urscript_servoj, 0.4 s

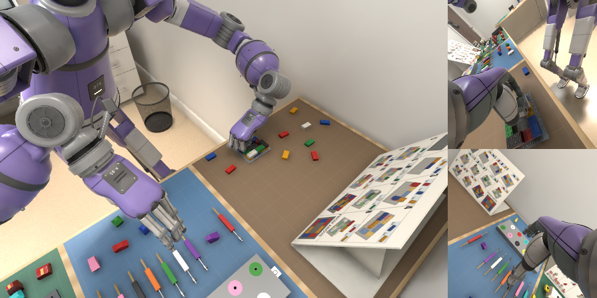R joints 69 62 -34 143 -129 97 -119, 417 -207 225, 0 0 -100, 100 0 0, 96, tips 15 -12 123, 21 106 124, 4 106 125, -13 107 122. L joints 59 52 -49 100 94 -76 -80, 387 180 15, 1 -1 -100, 35 94 0, 0, tips 18 -39 101, 19 -58 102, 7 -44 71, -10 -40 63. Torso joints 404. Base. Camera 658 -330 655, -37 55 -75, 85 52 -4
servoj([1.2072, 1.0842, -0.5920, 2.5015, -2.2556, 1.6847, -2.0856]) # right
rq_move(0) # right
set_thumb([0.015, -0.012, 0.123]) # right
set_index([0.021, 0.106, 0.124]) # right
set_middle([0.004, 0.106, 0.125]) # right
set_ring([-0.013, 0.107, 0.122]) # right
servoj([1.0347, 0.9135, -0.8558, 1.7499, 1.6320, -1.3324, -1.3987]) # left
rq_move(255) # left
set_thumb([0.018, -0.039, 0.101]) # left
set_index([0.019, -0.058, 0.102]) # left
set_middle([0.007, -0.044, 0.071]) # left
set_ring([-0.010, -0.040, 0.063]) # left
set_torso([0.404])
set_base([0.000, 0.000, 0.0000])

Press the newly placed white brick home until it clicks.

servoj([1.2128, 1.0798, -0.5927, 2.5007, -2.2544, 1.6902, -2.0857]) # right
servoj([1.0314, 0.9142, -0.8590, 1.7485, 1.6248, -1.3343, -1.3988]) # left
set_thumb([0.018, -0.039, 0.103]) # left
set_index([0.019, -0.057, 0.106]) # left
set_middle([0.007, -0.044, 0.066]) # left
set_ring([-0.010, -0.040, 0.058]) # left
set_base([0.000, 0.000, 0.0002])
